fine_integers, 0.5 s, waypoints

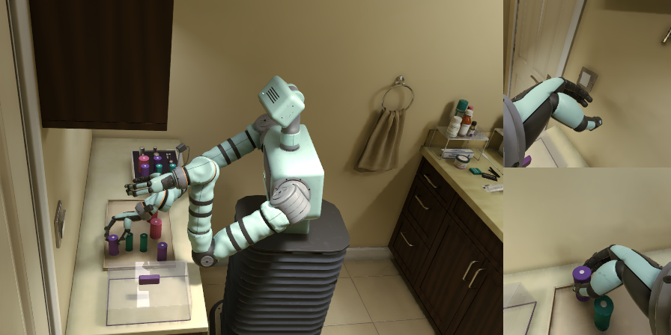R 609 175 920, 30 68 -67, 91 -41 0, 26, tips 13 19 104, 18 58 105, 3 59 105. L 541 269 1211, 89 -30 -33, -35 -93 -10, 31, tips 13 -17 104, 18 -61 105, 4 -61 105. Base. Camera 432 1388 2013, -16 -83 -53, -99 10 14
60943,17485,91991,-21171,-13692,-9440,2640,1280,1942,10429,1770,5831,10544,301,5853,10516,54120,26859,121100,24080,-5362,17351,3129,1281,-1729,10438,1775,-6121,10525,351,-6115,10509,0,0,0

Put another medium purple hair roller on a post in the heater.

59876,14795,101035,-21248,-13773,-9398,1109,1378,2933,10149,1763,5027,10343,306,5352,10411,54087,26844,121125,24087,-5375,17355,3121,1295,-1710,10440,1772,-6128,10523,353,-6136,10515,1,-4,1
